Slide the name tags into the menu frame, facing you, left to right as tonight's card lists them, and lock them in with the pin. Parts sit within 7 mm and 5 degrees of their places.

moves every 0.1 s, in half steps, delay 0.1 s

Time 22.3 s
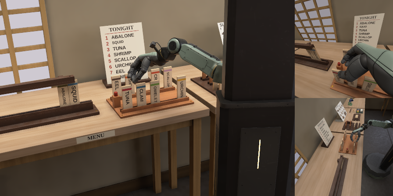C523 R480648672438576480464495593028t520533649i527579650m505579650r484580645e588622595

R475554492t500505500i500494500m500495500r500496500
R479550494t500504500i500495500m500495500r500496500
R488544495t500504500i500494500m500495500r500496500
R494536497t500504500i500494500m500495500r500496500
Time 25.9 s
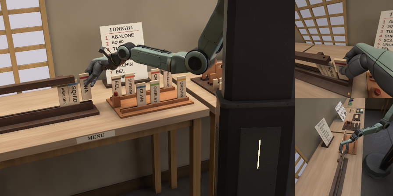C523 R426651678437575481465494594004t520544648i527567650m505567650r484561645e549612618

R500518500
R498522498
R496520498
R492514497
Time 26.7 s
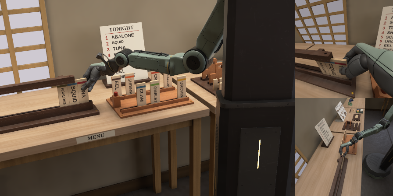C523 R422656676436574482467493594004t520544648i527567650m505567650r484561645e547611617

R463498485500502502500
R465500487
R473500490500500500500
R485498493
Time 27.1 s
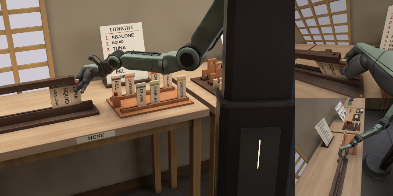C523 R414657673435574483467493594004t520544648i527567650m505567650r484561645e541608618

hold
R500500500
hold
Rt502515495i499489496m501495498
R500500500t501505499i500496499m500498500
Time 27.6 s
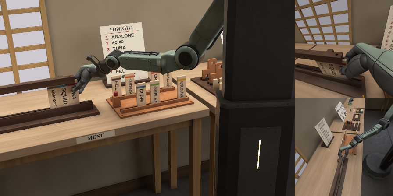C523 R412657672435574482467493594004t520544648i527567650m505567650r484561645e539607618

R498500500t500499500i500501500m500501500
Rr500501500
Ri500501500r500502500
Rt500500499i500501500m500501500r500502500
R502500500t500498500i500503500m500503500r500504500
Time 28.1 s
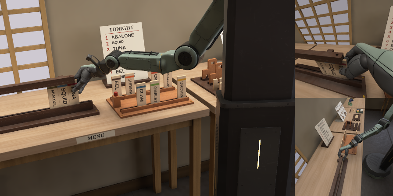C523 R412657672435574482467493594008t520542649i527569651m505568650r484562645e539607618

R512494503t500493500i500507500m500507500r500509500
R525484510t500490500i500510499m500509500r500509499
R539468515t500490500i500510499m500510500r500512500
R552454520t500495500r500511501
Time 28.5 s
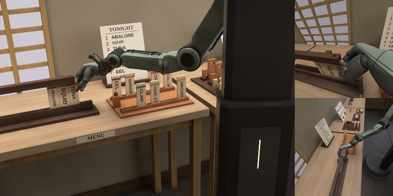C523 R416654673435574483467493594024t519534648i527577650m505577650r484571644e541608618

R567448531r500509501
R575452538
R580466546498498500500
R583478553
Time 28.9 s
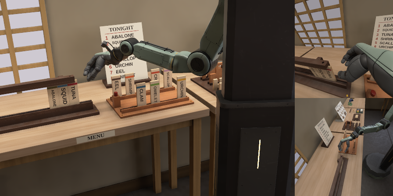C523 R431644680435574483467493594032t519531648i527582650m505582650r484582646e552613617

R583484559498498500500
R583488559500496500500
R585494557
R585498557
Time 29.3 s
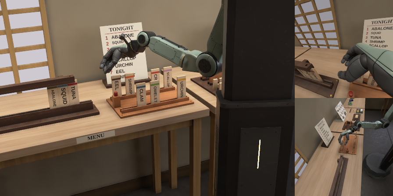C523 R447641691435574481465494594032t519531648i527582650m505582650r484582646e561616619

R583504557498500500500
R583512557
R583516559500498500500
R581518556
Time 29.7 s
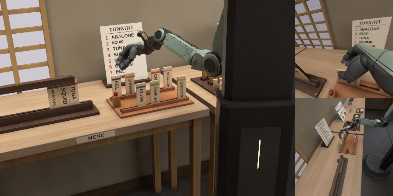C523 R468642706435573480465494593032t519531648i527582650m505582650r484582646e568617621

R570516550
R558514541
R534508523
R513502509
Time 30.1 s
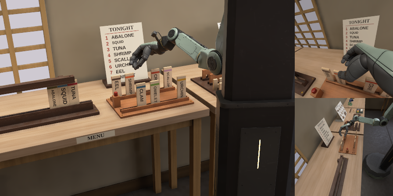C523 R482645716435573479464494593032t519531648i527582650m505582650r484582646e572617624

R502500502
hold
hold
hold
R490518497t500502500m500498500r500498500
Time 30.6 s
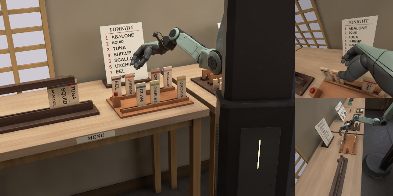C523 R483645716435574480464494593032t519531648i527582650m505582650r484582646e573617625

R481538491t500505500i500496500m500495500r500495500
R475552490m500495500r500495500
R475556490t500504500i500496500m500495500r500495500
R479550492t500503500i500496500m500495500r500495500
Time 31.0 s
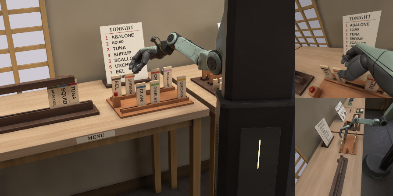C523 R479652715436574479464494593025t520535648i527579650m505578650r484578646e572617625

R488542495t500503500i500496500m500495500r500495500
R494536497t500504500i500496500m500495500r500495500
R496532496t500504500i500496500m500495500r500495500
R498520498t500504500i500496500m500494500r500494500
